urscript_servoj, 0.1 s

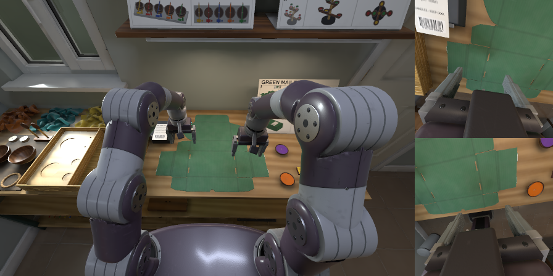R joints -5 10 15 108 2 47 4, 406 -154 201, 0 2 -100, -1 -100 -2, 94. L joints -9 33 14 83 1 50 8, 512 112 146, 0 -2 -100, 0 -100 2, 94. Torso joints 656. Base. Head 0 50. Camera 21 0 748, 64 0 -77, 0 -100 0
servoj([-0.0881, 0.1699, 0.2632, 1.8918, 0.0289, 0.8173, 0.0753]) # right
rq_move(0) # right
servoj([-0.1599, 0.5681, 0.2462, 1.4517, 0.0251, 0.8672, 0.1406]) # left
rq_move(0) # left
set_torso([0.656])
set_base([0.000, 0.000, 0.0000])
set_head([0.0007, 0.8713])

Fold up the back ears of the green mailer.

servoj([-0.0658, 0.3315, 0.2713, 1.7480, 0.0415, 0.7652, 0.0426]) # right
servoj([-0.1278, 0.6301, 0.2424, 1.3961, 0.0414, 0.8484, 0.0926]) # left
set_base([0.000, 0.000, 0.0002])
